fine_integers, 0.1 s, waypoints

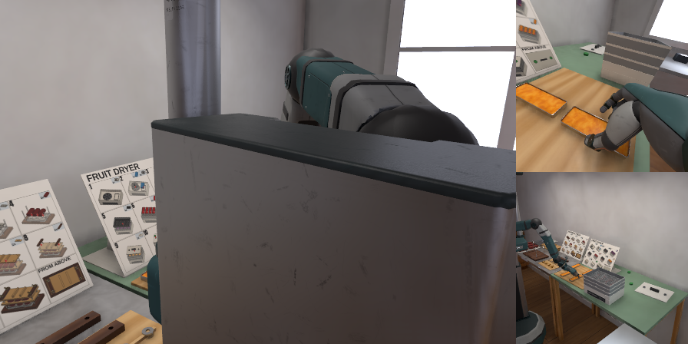R 418 541 45, -17 46 -87, 94 34 0, 34, tips 15 13 124, 15 80 125, 6 44 74. Base. Camera -284 -141 548, 68 68 -26, 71 -70 2
41803,54100,4490,-15402,-22018,-4049,3374,1500,1319,12442,1504,8035,12528,598,4352,7423,0,0,0

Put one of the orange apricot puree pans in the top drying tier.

41795,54107,3188,-15403,-21997,-4048,3340,1501,1292,12443,1500,8055,12529,599,4353,7435,1,0,-3
